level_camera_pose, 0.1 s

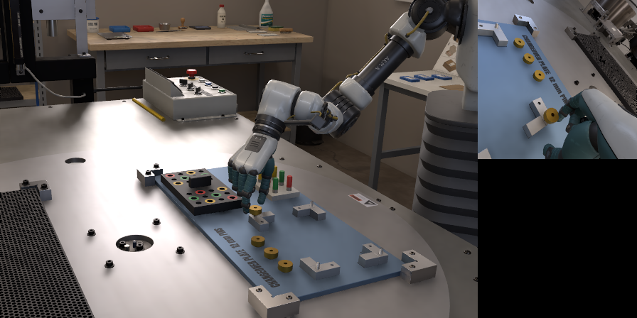R 51 489 1129, 0 100 0, -56 0 -83, 23, tips 15 22 124, 15 76 126, 6 44 74, -10 40 65, -21 40 58. Base. Camera 533, 1 33 94, 100 -4 0
R513622532500600500444500417023t500500500i500500500m500500500r500500500l500500500 B500500500

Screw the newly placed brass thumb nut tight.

R517622535500600500445500417019i500492500r500500501l500500501
